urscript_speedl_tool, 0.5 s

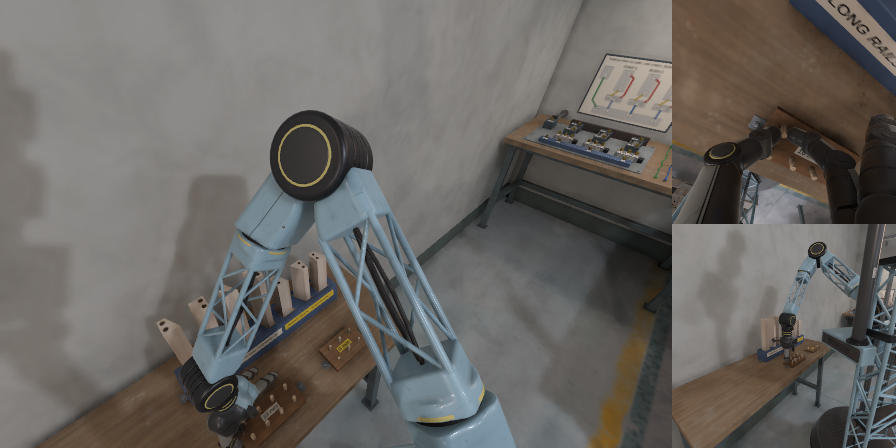R -231 867 277, 2 100 7, 29 -7 95, 6, tips 0 -16 176, 30 115 165, 0 14 178, -30 119 161. Base. Camera 908, 0 64 77, 100 0 0

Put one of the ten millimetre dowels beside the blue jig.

speedl(in_tool([0.005, 0.008, -0.077, 0.00, 0.00, 0.03]), a=5)
rq_move(255)
set_thumb([0.000, 0.000, 0.000])
set_index([0.000, -0.011, 0.009])
set_middle([0.000, 0.000, 0.000])
set_ring([0.000, -0.004, 0.002])
set_base([0.000, 0.000, 0.000])
